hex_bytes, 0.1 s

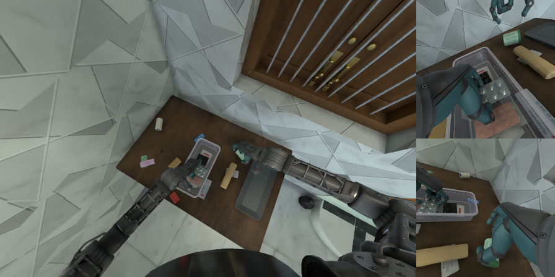R 161 720 184, -16 98 -10, -52 0 86, 41, tips 15 8 117, 15 85 118, 6 43 74, -10 40 66. L -62 811 119, 18 98 -12, -45 -3 -89, 29, tips 16 -17 107, 16 -78 108, 6 -43 68, -10 -41 60. Base. Head -6 69. Camera 1604, 0 93 36, 100 0 0

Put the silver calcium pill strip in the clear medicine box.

8008008008008008009268008008008008008008008008008008008007FC7FF810800800800B497FD81A8078007ED813800800800800800800800800800800800
